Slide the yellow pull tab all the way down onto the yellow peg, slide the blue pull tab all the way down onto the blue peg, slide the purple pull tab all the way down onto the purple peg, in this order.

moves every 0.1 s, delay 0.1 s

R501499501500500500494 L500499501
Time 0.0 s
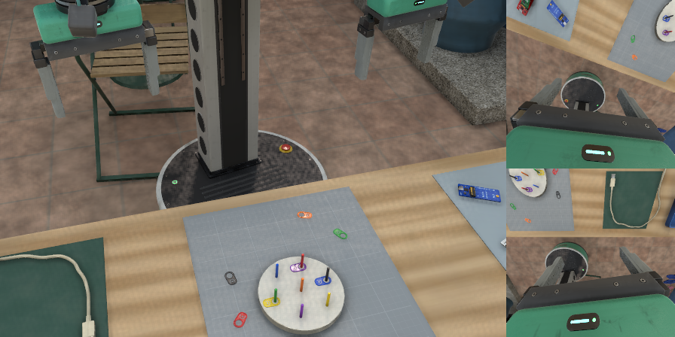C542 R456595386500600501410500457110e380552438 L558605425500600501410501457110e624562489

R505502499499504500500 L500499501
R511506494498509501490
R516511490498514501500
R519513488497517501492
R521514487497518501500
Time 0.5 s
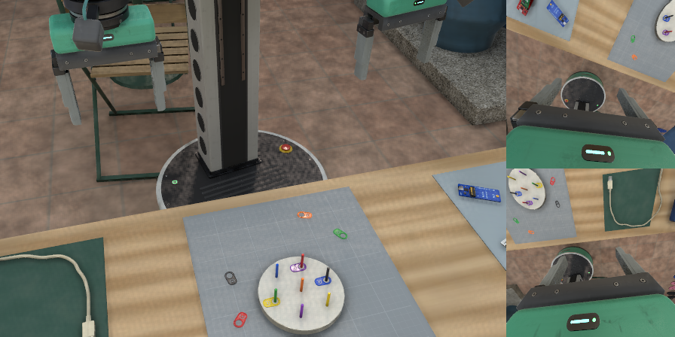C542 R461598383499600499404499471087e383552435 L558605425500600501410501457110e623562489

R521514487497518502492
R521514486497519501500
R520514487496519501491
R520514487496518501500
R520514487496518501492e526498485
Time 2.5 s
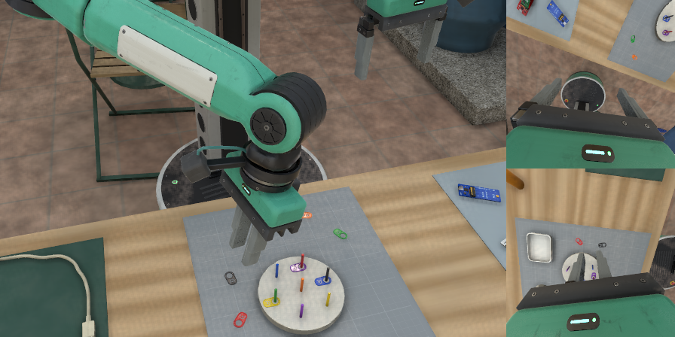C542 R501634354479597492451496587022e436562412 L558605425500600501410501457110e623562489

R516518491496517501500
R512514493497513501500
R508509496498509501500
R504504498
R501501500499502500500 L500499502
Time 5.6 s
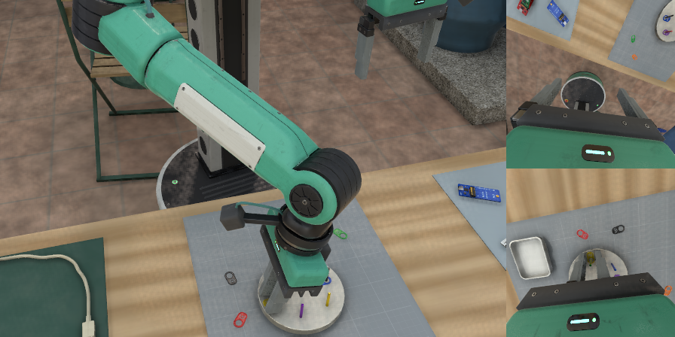C542 R509654351475597493473500596019e455575413 L558605425500600501410501457110e624562489

hold
R499501501499500500497
hold
R499501501500500500500
hold
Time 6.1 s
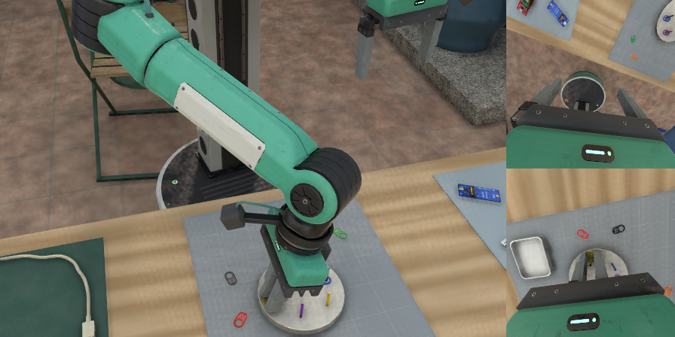C542 R510654350475597493473500596014e454574413 L558605425500600501410501457110e623562489

hold
R500498501
R500495501
R500488501500500500497
R500482501500500500496
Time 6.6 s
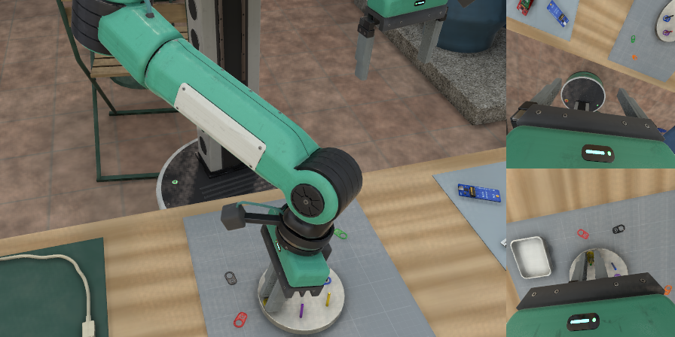C542 R510653350475597493473500596014e455574413 L558605425500600501410501457110e623562489

R500478502500500500508
R501478502
R509482500500498500500
R518489499500495500500
R528495499499492500500
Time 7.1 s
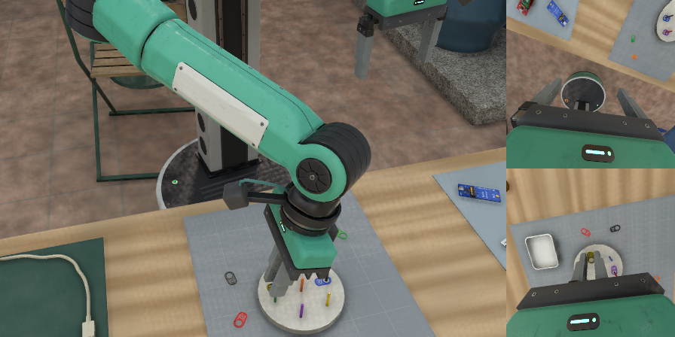C542 R512644350475597493471499596014e454570412 L557605425500600501410501457110e624562489

R532499498499491500500
R530501499500492500500
R524501499500493500500
R516501500499495500500
R509500500499497500500
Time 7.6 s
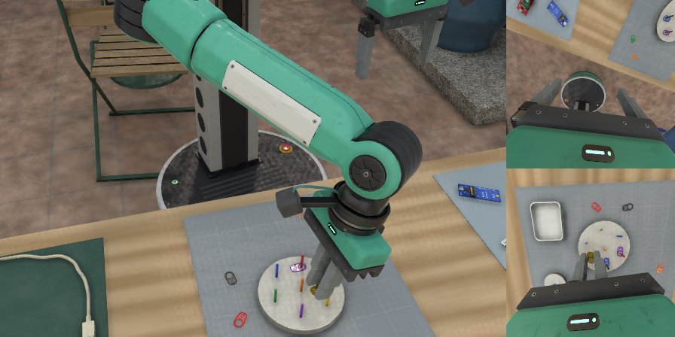C542 R526644349476597490459499591014e469571415 L558605425500600501410501457110e624562489

hold
R501499501
hold
hold
hold
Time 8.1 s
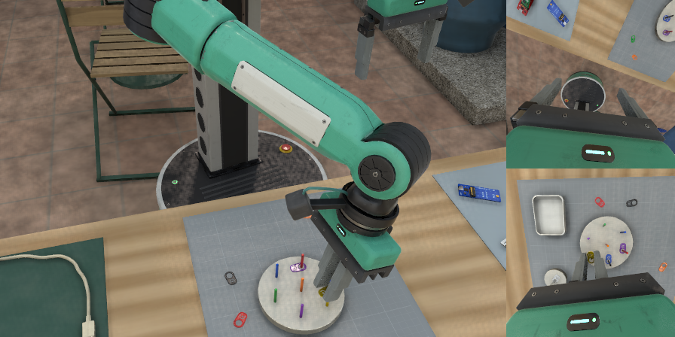C542 R528645349476597489457500590014e472572416 L558605425500600501410501457110e624562489

R499501502
R499504502
R499506502
R499508501
R499510501
R499512502
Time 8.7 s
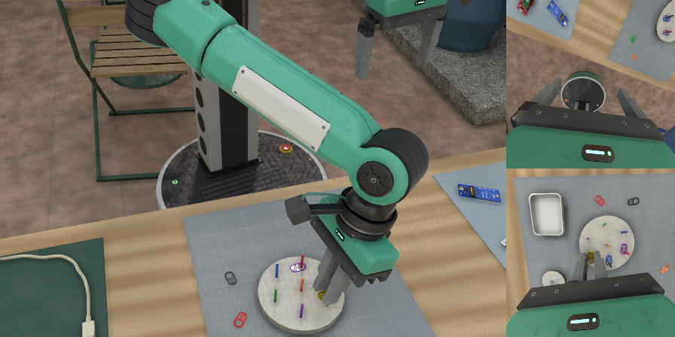C542 R528647349476597489457500590014e472573416 L558605425500600501410501457110e624562489

R499512502
R499510502
R499507501
R499504501
R500502502
